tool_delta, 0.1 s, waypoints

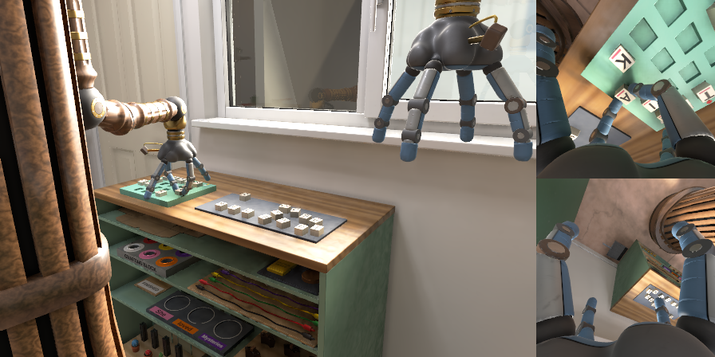R 274 99 577, 0 100 0, -69 0 73, 195, tips 0 -110 179, 109 0 179, 0 109 179, -109 0 179. L -319 378 1253, 0 100 0, -81 0 59, 23, tips 0 20 179, 136 0 165, 0 -22 179, -136 0 165. Base. Camera 419, 0 26 96, 100 1 0

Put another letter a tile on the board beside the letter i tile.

R500500500500500500500 L500500500500500500485t500497499i500500500m500504498r500500500 B500500500
